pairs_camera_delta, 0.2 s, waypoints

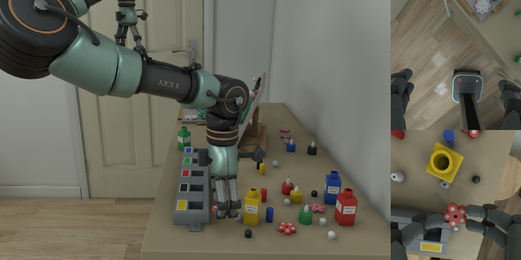R 52 159 680, 1 94 33, 17 33 -93, 29, tips 0 -25 130, 12 21 131, -12 21 131. L -235 -285 1212, 0 94 33, 66 25 -71, 126, tips 0 75 145, 12 -74 147, -12 -74 147. Base. Camera 420, 0 -94 -33

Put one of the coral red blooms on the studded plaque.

R: position x=-34 y=-53 z=+18 rotation rx=-0.1 ry=+0.5 rz=+0.2 grip=-15 thumb thumb_x=+0 thumb_y=+5 thumb_z=-2 index index_x=+0 index_y=-5 index_z=-1 middle middle_x=+0 middle_y=-5 middle_z=-1 | L: position x=+0 y=+0 z=-1 rotation rx=+0.0 ry=+0.0 rz=-0.1 | base forward=+0 left=+0 turn_left=+0.0
